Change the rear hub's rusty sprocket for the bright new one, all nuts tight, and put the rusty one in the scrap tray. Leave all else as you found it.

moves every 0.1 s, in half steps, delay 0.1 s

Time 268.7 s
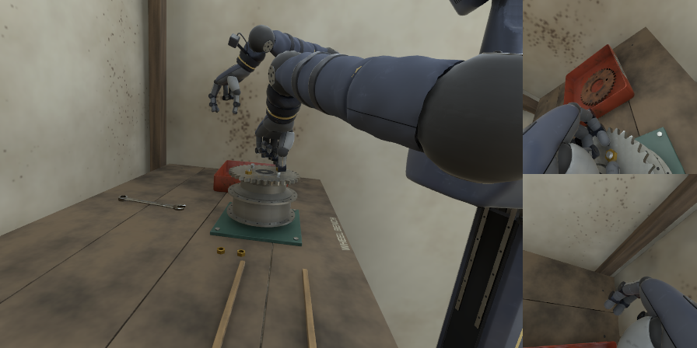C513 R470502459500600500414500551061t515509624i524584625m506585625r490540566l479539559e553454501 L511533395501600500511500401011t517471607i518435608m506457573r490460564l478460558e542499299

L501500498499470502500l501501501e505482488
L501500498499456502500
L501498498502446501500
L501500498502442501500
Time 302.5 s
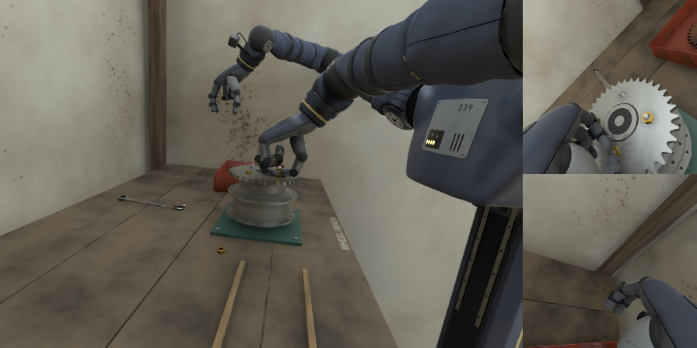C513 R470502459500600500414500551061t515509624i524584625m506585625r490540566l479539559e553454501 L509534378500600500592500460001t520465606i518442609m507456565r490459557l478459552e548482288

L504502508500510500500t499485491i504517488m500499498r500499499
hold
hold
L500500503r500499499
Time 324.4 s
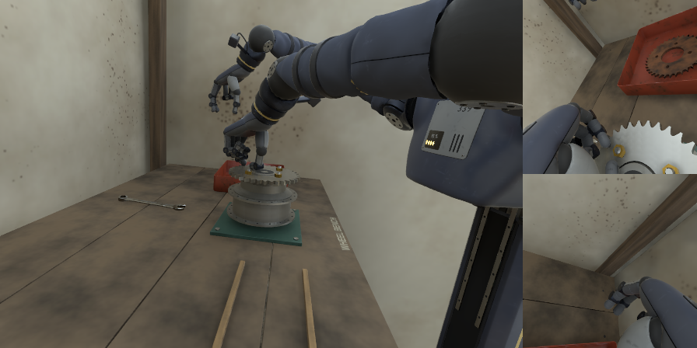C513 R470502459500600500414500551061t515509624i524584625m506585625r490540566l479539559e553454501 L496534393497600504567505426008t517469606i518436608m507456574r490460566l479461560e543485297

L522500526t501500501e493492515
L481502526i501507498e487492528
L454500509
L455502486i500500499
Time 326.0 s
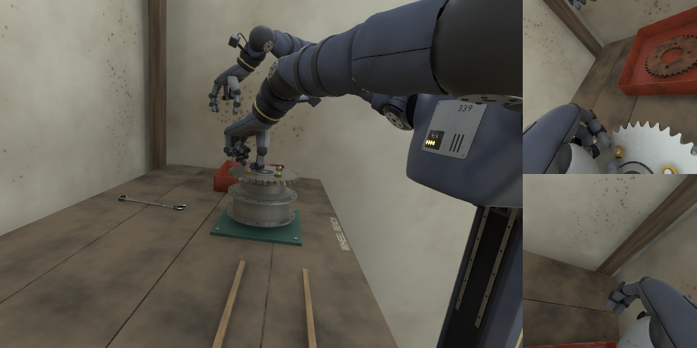C513 R470502459500600500414500551061t515509624i524584625m506585625r490540566l479539559e553454501 L496534393497600504568505426008t517469606i518436608m507456574r490460566l479461560e543484297

L522500526t500500501
L483502527i501507498
L453500510t500501500
L453502487i500501500
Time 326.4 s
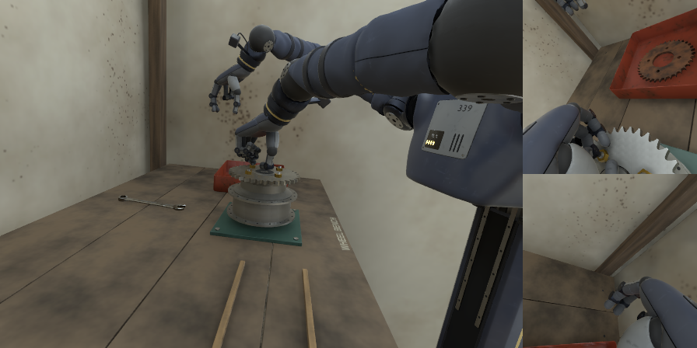C513 R470502459500600500414500551061t515509624i524584625m506585625r490540566l479539559e553454501 L496533398497600504567505426008t518470607i518437608m507456574r490460566l479461560e540485302

L465502476t498497499
Lt495495498
L491504498t497497498
Lt499499500
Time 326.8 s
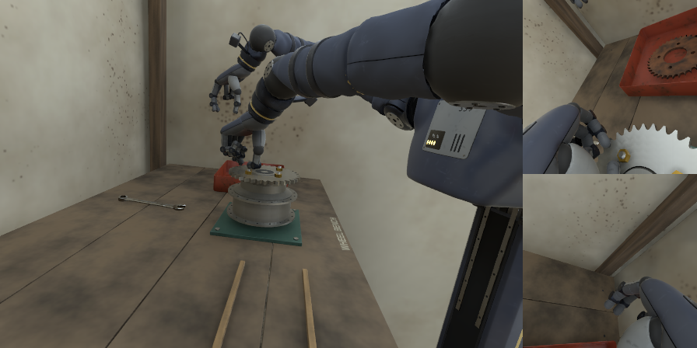C513 R470502459500600500414500551061t515509624i524584625m506585625r490540566l479539559e553454501 L490534395497600504567505426007t518469606i518437608m507456574r490460566l479461560e541486301

hold
hold
L525498489t500501500
L548500485e514492470
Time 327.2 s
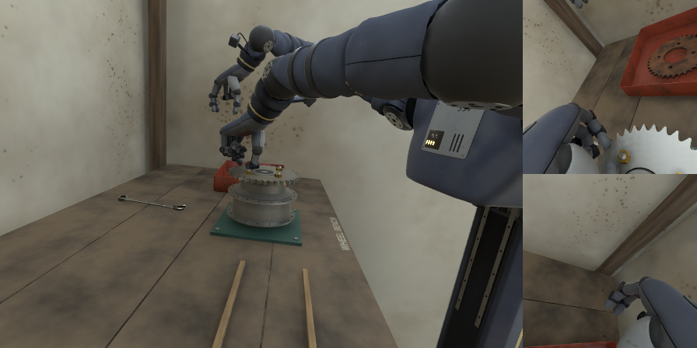C513 R470502459500600500414500551061t515509624i524584625m506585625r490540566l479539559e553454501 L492534395497600504567505426007t517469607i518437608m507456574r490460566l479461560e541485300

L551498501e508490484
L536498519e498490506
L503504528
L462502521i501507497
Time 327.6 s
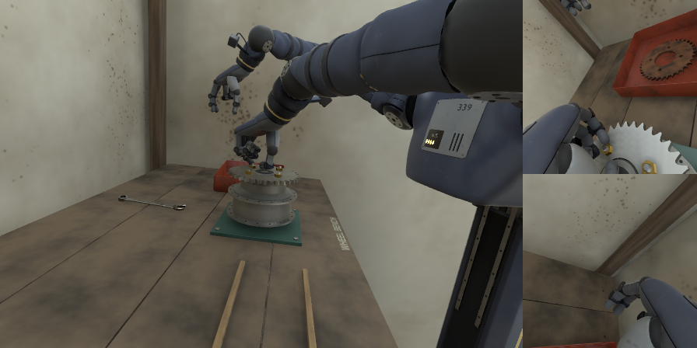C513 R470502459500600500414500551061t515509624i524584625m506585625r490540566l479539559e553454501 L500533396497600504567505426009t517469606i517435609m507456574r490460566l479461560e541484300

L452500499i500501499
L465502479
L500502474t499496498
L538502482t500497499
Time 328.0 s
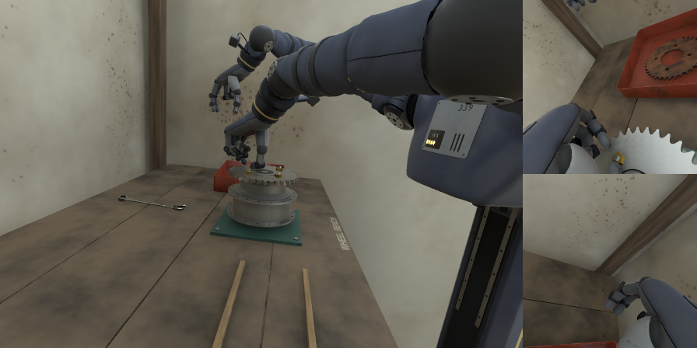C513 R470502459500600500414500551061t515509624i524584625m506585625r490540566l479539559e553454501 L492533395497600504568505426009t517471607i518437607m507456574r490460566l479461560e542485300

L550498502t500499500
L538498520i500501500
L504502529i501506498
L465502520i501506498e487498528
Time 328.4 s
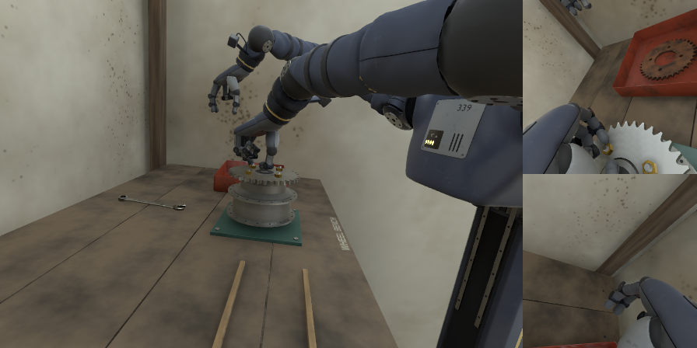C513 R470502459500600500414500551061t515509624i524584625m506585625r490540566l479539559e553454501 L499533397497600504567505426008t517469607i518436608m507456574r490460566l479461560e541485300

L452500499i500501500
L464500478
L497500472t496495498
L534504481t497495497
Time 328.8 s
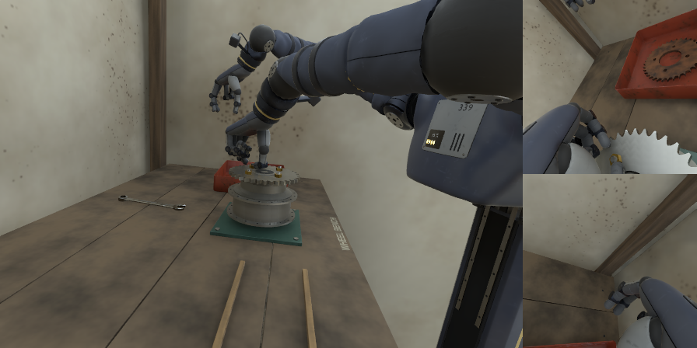C513 R471502459500600500414500551061t515509624i524584625m506585625r490540566l479539559e553454501 L493533395497600504568505426009t518471607i518437608m507456574r490460566l479461560e542485300

L547502503t499499499
L536498519
L504500527t500501501
L464500519i501504498
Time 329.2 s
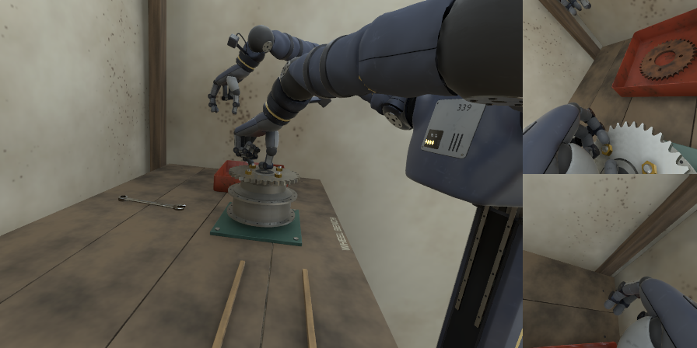C513 R470502459500600500414500551061t515509624i524584625m506585625r490540566l479539559e553454501 L499533397497600504567505426008t517469606i518436608m507456574r490460566l479461560e541485300

L452500499e494498513
L461502481
L470500480t497495498
Lt498495497
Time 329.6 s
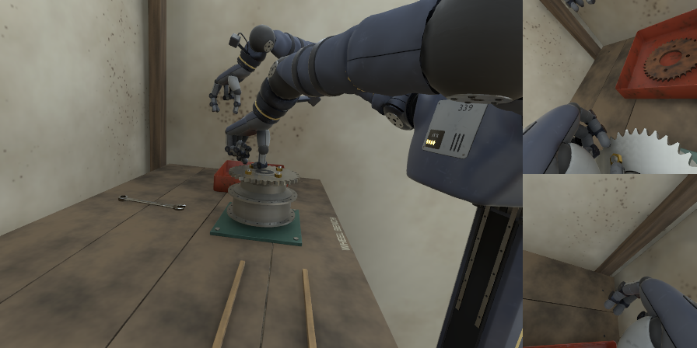C513 R471502459500600500414500551061t515509624i524584625m506585625r490540566l479539559e553454501 L492533395497600504568505426009t518471608i518437607m507456574r490460566l479461560e541485301

Lt500499499
Li500500501
hold
hold
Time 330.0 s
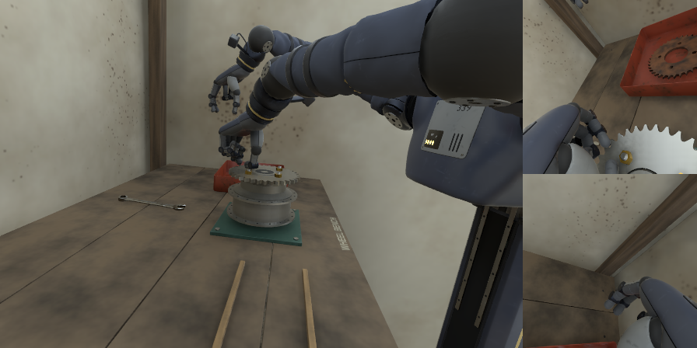C513 R470502459500600500414500551061t515509624i524584625m506585625r490540566l479539559e553454501 L491533395497600504567505426007t518469606i518437608m507456574r490460566l479461560e541485301

L511500496500498500500
L522500495500492500500
L523498498497474497500
L517500504497458495500
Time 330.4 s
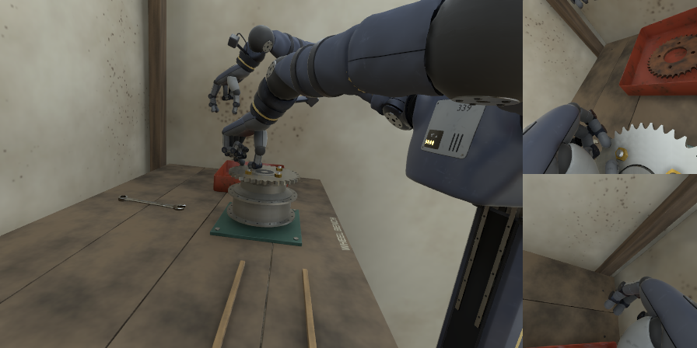C513 R470502459500600500414500551061t515509624i524584625m506585625r490540566l479539559e553454501 L494534394497600503571505430007t518469606i518437608m507456574r490460566l479461560e541484300

L512500507497456495500
L508502506495462496500
L505502504497478497500
hold
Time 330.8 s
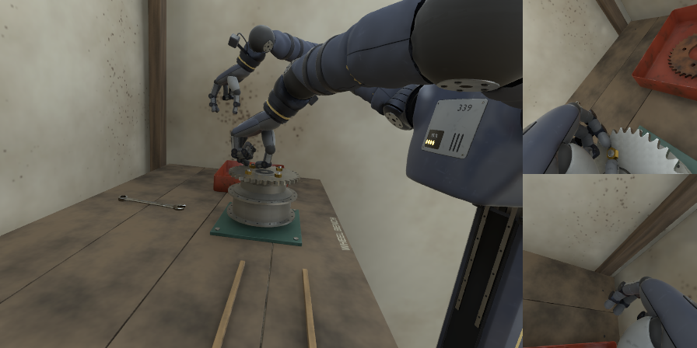C513 R470502459500600500414500551061t515509624i524584625m506585625r490540566l479539559e553454501 L496534395500600500589500455007t518469606i518437608m507456574r490460566l479461560e539481305

hold
Lt500496500i500505499
Lt500495500
Li501505500
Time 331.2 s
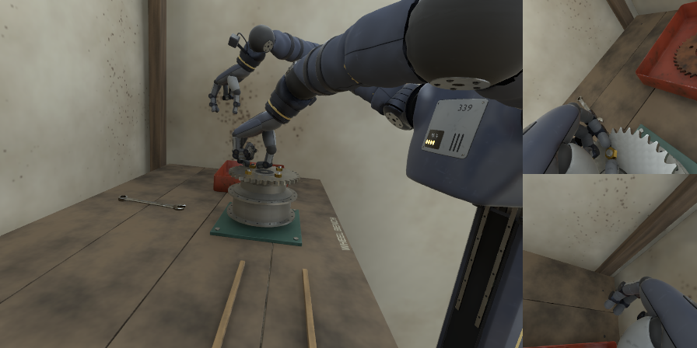C513 R470502459500600500414500551061t515509624i524584625m506585625r490540566l479539559e553454501 L496534395500600500589500455003t518466606i518440608m507456574r490460566l479461560e539481305

Li500499500
Lt500500499i500503499
L500500500t501494496i501509495m500500498r500500498l500499498
Lt502488493i503514492m500500497r500500497l500500497e500490503
Lt502487493i503515491m500500497r500500497l501500497
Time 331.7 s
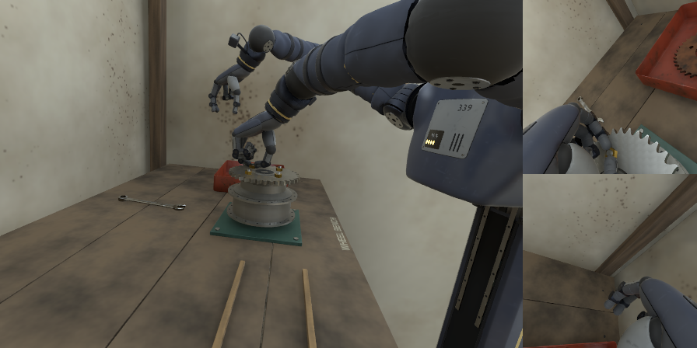C513 R470502459500600500414500551061t515509624i524584625m506585625r490540566l479539559e553454501 L496534395500600500589500455001t518465606i518441608m507456573r490460565l479461558e539480306

L502500501500506500500t502485492i503516491m500500497r500500497l501499497
L502500501500536500500m500500497r500500497l501499498
L502502504500566500500m500500497r500500497l500500498
L502502504500580500500m500500497r500500497l500500498
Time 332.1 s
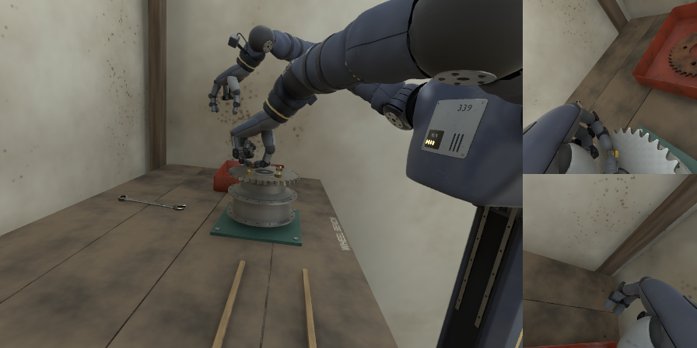C513 R470502459500600500414500551061t515509624i524584625m506585625r490540566l479539559e553454501 L496533395500600500580500440001t519465606i519442608m507456569r490460561l479460555e540482303

L503502503500582500500
L503502503500582500500i503516489m500500497r500499497l500499498
L505502504501580498500
L505502504501556498500
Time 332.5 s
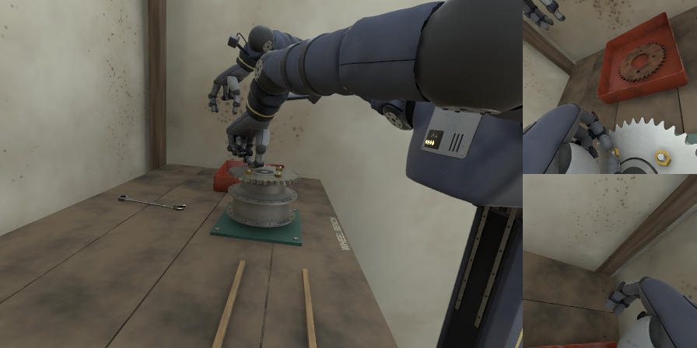C513 R470502459500600500414500551061t515509624i524584625m506585625r490540566l479539559e553454501 L495533396500600500525500403002t520466607i518441609m507456565r490459557l479459552e539490304

Lt499484491m500499498r500499499l500499499
L504502501500506500500
hold
Lr499499499
